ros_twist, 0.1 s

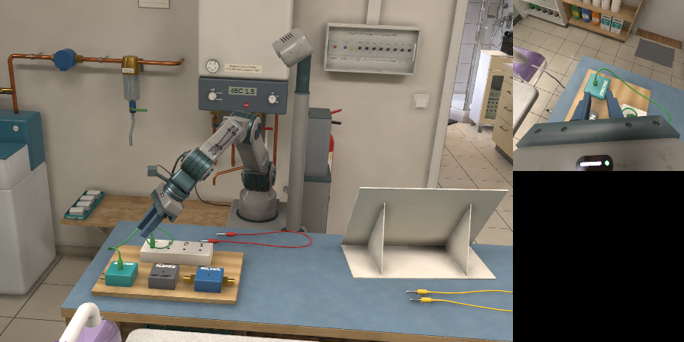R 332 655 1026, 61 20 -77, 41 -91 9, 28. Base. Camera -18 1931 1705, 4 -93 -36, -100 -6 4

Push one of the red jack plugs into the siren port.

twist: {linear: {x: -0.097, y: -0.100, z: 0.145}, angular: {x: -0.98, y: -0.32, z: 0.98}}
gripper: {position: 0.028}
cmd_vel: {linear: {x: 0.000, y: 0.000}, angular: {z: 0.00}}
